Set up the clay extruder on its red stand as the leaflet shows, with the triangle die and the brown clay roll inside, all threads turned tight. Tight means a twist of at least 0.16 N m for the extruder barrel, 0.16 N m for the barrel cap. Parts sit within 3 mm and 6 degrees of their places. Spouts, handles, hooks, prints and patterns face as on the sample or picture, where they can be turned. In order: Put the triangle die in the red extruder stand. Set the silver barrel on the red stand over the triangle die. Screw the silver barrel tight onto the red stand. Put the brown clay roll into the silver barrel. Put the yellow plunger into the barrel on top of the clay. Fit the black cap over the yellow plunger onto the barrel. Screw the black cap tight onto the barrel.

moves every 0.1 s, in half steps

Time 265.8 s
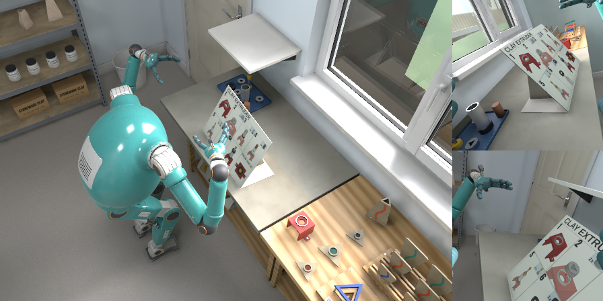C551 R487845550482507598594470519126t500425646i512574647m488574647e484912474 L430858668580507440443540428126t500575645i512426647m488426647e362920676

hold
R500496500e495494493 L500496500
R498486500e489480483 L500484500e506488499
R498472500e484464478 L498470500e508476500
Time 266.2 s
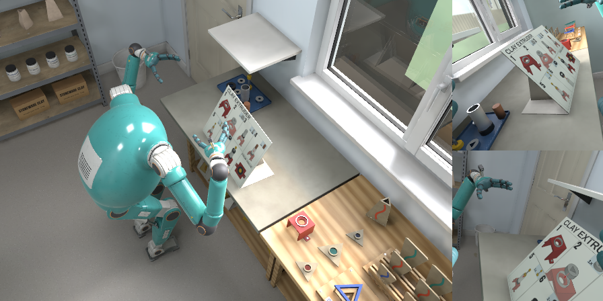C551 R486843550482507598593470519126t500425646i512574647m488574647e483910472 L430856668580506441443540428126t500575645i512426647m488426647e362918677

R498460500500500498500e485450476 L498460500500500498500e509464498
R500450498e491442477 L498450500e508456502
R500446498e494442482 L500446500e507450506
R498450500e492446488 L500450500502500500500e505452503
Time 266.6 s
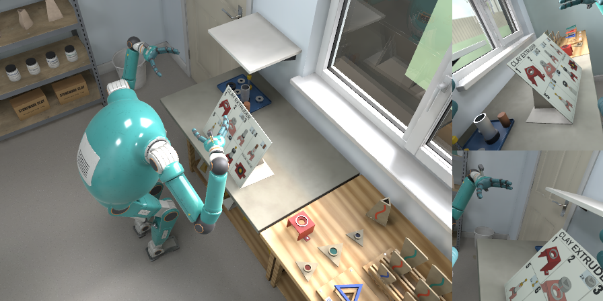C551 R486833549482507598593469519126t500425646i512574647m488574647e481898467 L429846668580506440444541428126t500575645i512426647m488426647e364909677

R498456500e490452491 L498454500e505454497
R500458500500500498500e487454493 L498456500e504456493
R500454500e489452493 L498454498500500498500e502454492
R498454500e489452493 L498454498e500454492
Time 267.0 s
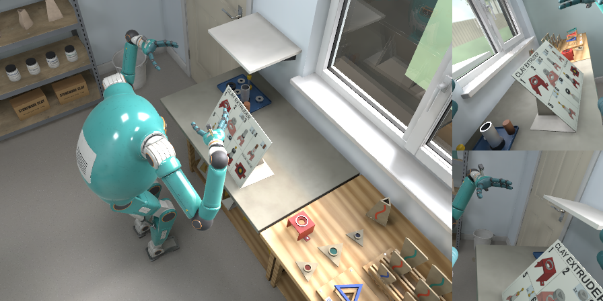C551 R486821549482507598593468519126t500425646i512574647m488574647e479886465 L429834667580506440444542429126t500575645i512426647m488426647e365898676

R498458498e485454495 L500458500e500454490
R498460498e483456494 L500460502e499454487
R500458500e483452492 L498456500e497452487
R500458500500502500500e483450492 L500458500e495450487
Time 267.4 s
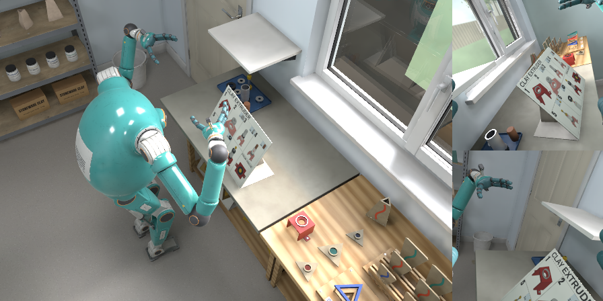C551 R485812549482506598593468519126t500425646i512574647m488574647e476876464 L429824667580505440444543429126t500575645i512426647m488426647e365888674

R502464500e481454492 L502464500e491454484
R503474503500500502500e477460491 L502476502500498502500e488458479
R505490503497500503500e477470491 L503490503499498504500e486470480
R507502504e487486493 L505504503497500503500e486486489
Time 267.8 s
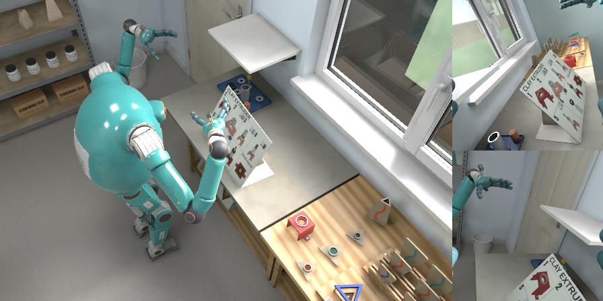C551 R486807550482507598593469519126t500425646i512574647m488574647e472867462 L429820668580506440444541428126t500575645i512426647m488426647e363879670

R505506503 L505508503497500503500
hold
R498494500500500500500
hold
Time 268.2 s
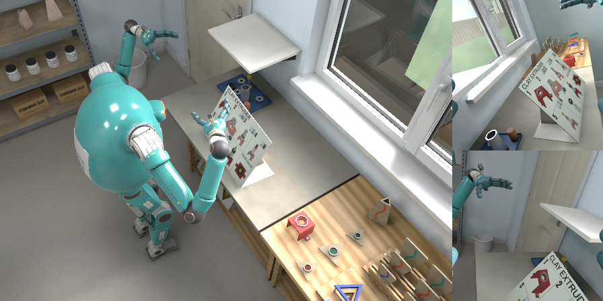C551 R487808550482507598594470519126t500425646i512574647m488574647e471867462 L430821668580507440443540428126t500575645i512426647m488426647e362879670

E503501
E521510
E551524
E584540
